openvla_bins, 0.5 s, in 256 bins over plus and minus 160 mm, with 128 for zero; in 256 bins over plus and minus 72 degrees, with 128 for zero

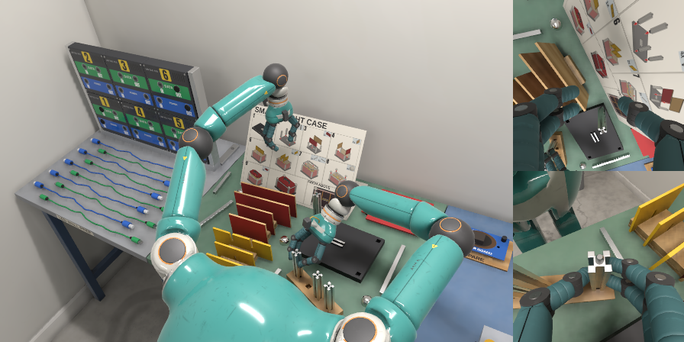R 118 249 1276, -55 80 24, -52 -55 66, 13, tips 0 -15 144, 12 15 146, -12 15 146. L 82 -94 1441, 12 75 65, 86 -40 31, 45, tips 0 32 145, 12 -30 146, -12 -30 146. Base. Camera 1124, -12 -75 -65

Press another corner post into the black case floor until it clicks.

145 101 115 130 140 132 1 128 128 128 128 128 128 128 128 128 128 128 128 128 128 128 91 128 128 128 128 128 128 128 128 128 128 128 128
